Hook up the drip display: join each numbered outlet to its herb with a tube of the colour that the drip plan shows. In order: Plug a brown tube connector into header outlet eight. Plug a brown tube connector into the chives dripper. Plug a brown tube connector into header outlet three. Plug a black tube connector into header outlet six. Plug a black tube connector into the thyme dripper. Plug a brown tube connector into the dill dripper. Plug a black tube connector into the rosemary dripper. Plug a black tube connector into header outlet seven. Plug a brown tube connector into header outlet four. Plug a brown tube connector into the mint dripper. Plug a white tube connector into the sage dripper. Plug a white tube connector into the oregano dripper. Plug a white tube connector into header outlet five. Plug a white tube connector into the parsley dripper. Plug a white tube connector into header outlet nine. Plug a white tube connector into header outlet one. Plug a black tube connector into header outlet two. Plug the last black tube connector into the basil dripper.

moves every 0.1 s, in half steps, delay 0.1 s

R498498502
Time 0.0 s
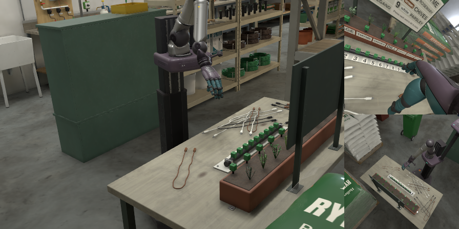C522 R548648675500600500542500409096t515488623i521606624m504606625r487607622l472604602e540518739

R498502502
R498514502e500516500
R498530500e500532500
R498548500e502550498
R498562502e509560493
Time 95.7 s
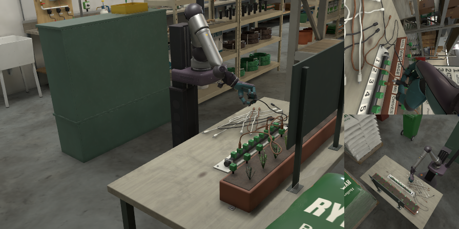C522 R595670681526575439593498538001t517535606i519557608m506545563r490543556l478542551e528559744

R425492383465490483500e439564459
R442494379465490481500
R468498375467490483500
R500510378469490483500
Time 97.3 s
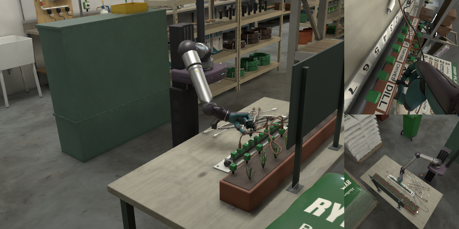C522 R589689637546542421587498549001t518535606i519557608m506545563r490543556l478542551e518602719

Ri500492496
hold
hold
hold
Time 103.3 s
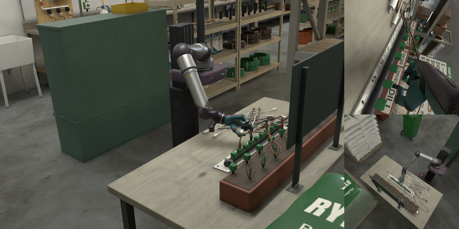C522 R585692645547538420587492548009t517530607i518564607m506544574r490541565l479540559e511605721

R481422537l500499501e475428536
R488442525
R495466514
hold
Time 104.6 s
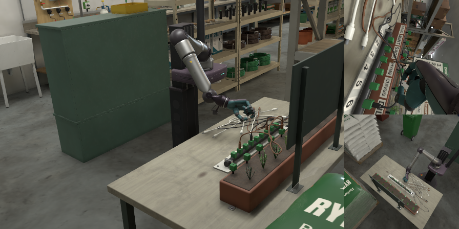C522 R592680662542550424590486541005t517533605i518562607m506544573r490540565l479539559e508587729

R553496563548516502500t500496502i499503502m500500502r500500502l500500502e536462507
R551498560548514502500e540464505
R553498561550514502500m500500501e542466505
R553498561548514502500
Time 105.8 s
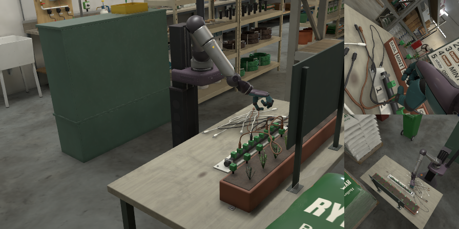C522 R619682694526594478596473499006t518532606i518562608m506544574r490540566l479539559e532571732

R568500580548518508500e579480513
R569500584548518508500e581484517
R573500586546520508500e585484519
R579500593544522508500e584488523
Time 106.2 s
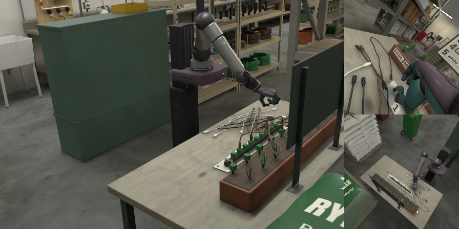C522 R630683708522598501596479483006t518532606i518562608m506544574r490540566l479539559e545568733

R582500597543526510500e580492523
R586502603539528509500e573500518
R586504601535530509500e562510507
R579516593530528506500e562518503
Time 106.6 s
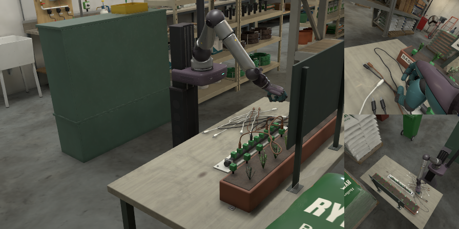C522 R643683724519596523594490466006t518532606i518562608m506544574r490540566l479539559e558566737

R565530582524524504500e579516515
R554542571518520501500
R549556562512516501500
R546568554506512500500
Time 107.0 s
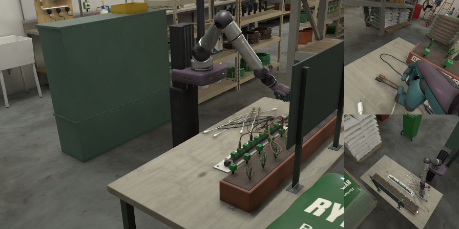C522 R655687738520592534588499453006t518532606i518562608m506544574r490540566l479539559e570569739

R539572543502508500500
R529564535
R518542522
hold
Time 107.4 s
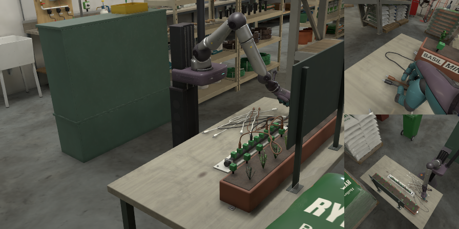C522 R663698746521591536585501448006t518532606i518562608m506544574r490540566l479539559e588573746

hold
hold
R498500502
hold
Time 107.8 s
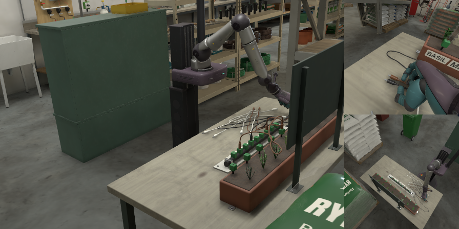C522 R664701747522591536585500448006t518532606i518562608m506544574r490540566l479539559e591575747

hold
R492506501t499488502i499512500
R486512501502500498500t498482503i498518502
R480518502
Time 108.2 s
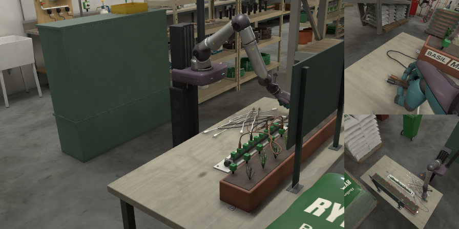C522 R664701748522591536585500448015t517526607i517568608m506544574r490540566l479539559e592575747

R480518502i498508502
R484512503i499502501
hold
hold
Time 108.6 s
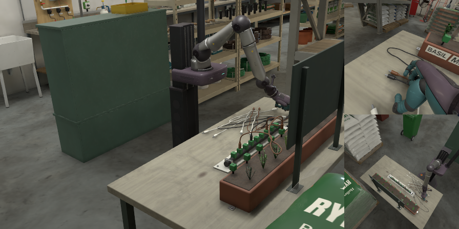C522 R661704748522590537585500448033t516514609i515580610m506544574r490540566l479539559e592577746

hold
hold
hold
R498500498
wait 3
R498508502
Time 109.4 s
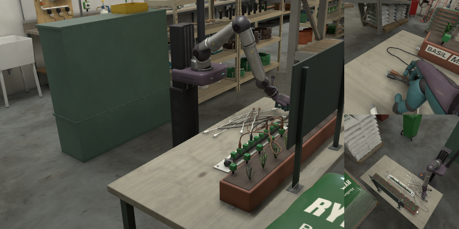C522 R661704748522590537585500448033t516514609i515580610m506544574r490540566l479539559e592577746

R500518506498500500500
R501528508
R501530508
R501528506
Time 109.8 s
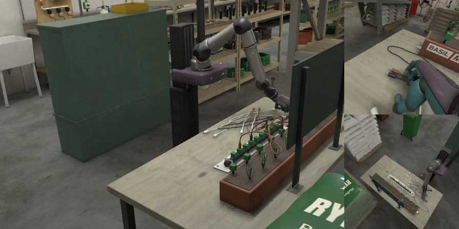C522 R661708749522591536585500448033t516514609i515580610m506544574r490540566l479539559e594579746

R501522506
R501518506
R502514504
R506508499
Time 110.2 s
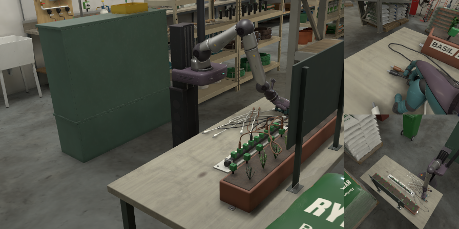C522 R662711750522591536585500448033t516514609i515580610m506544574r490540566l479539559e597582747

R513504493
R519500488
R525500484
R528498482
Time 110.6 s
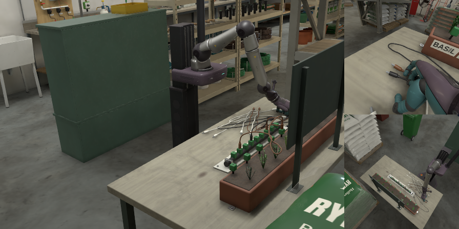C522 R664712748522591536585500448033t516514609i515580610m506544574r490540566l479539559e598584746

R523496484
R515484489
R506470495
R494456501
